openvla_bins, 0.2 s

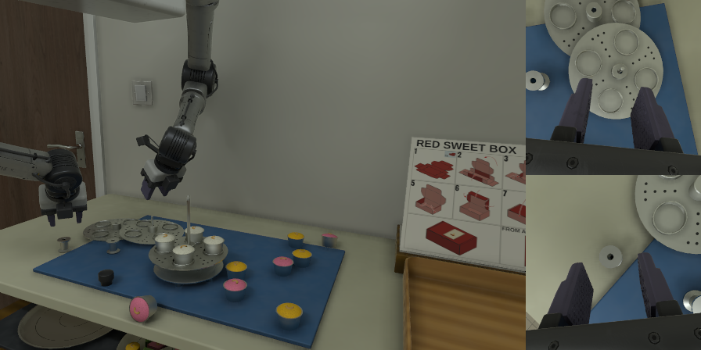R -495 103 904, -32 65 69, 87 -8 48, 47. L -291 41 973, -48 66 58, 67 -15 73, 41. Base. Camera 426, 4 -97 -23

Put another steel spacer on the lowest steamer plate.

117 135 143 142 137 139 127 116 148 154 141 115 139 111 128 128 128
